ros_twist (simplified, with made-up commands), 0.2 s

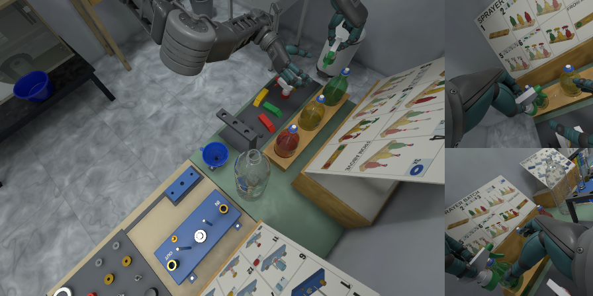R 508 3 187, 79 49 -38, 53 -85 0, 94, tips 15 -8 124, 21 101 125, 4 101 125, -12 102 122. L 538 95 229, 0 -2 -100, -99 -11 0, 11, tips 15 -32 124, 23 -58 125, 5 -57 125, -10 -43 56. Base. Camera 692 -522 710, -34 24 -91, 73 68 -9

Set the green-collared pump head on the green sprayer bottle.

right_twist: {linear: {x: 0.095, y: 0.105, z: -0.147}, angular: {x: -0.10, y: 0.15, z: -0.19}}
right_gripper: {position: 0.094}
right_thumb: {thumb_x: 0.000, thumb_y: 0.000, thumb_z: 0.000}
right_index: {index_x: 0.000, index_y: 0.000, index_z: 0.000}
right_middle: {middle_x: 0.000, middle_y: 0.000, middle_z: 0.000}
right_ring: {ring_x: 0.000, ring_y: 0.000, ring_z: 0.000}
left_twist: {linear: {x: 0.097, y: -0.018, z: 0.067}, angular: {x: -0.01, y: 0.01, z: 1.48}}
left_gripper: {position: 0.000}
left_thumb: {thumb_x: 0.000, thumb_y: 0.000, thumb_z: 0.000}
left_index: {index_x: 0.000, index_y: 0.000, index_z: 0.000}
left_middle: {middle_x: 0.000, middle_y: 0.000, middle_z: 0.000}
left_ring: {ring_x: 0.000, ring_y: 0.000, ring_z: 0.000}
cmd_vel: {linear: {x: 0.000, y: 0.000}, angular: {z: 0.00}}
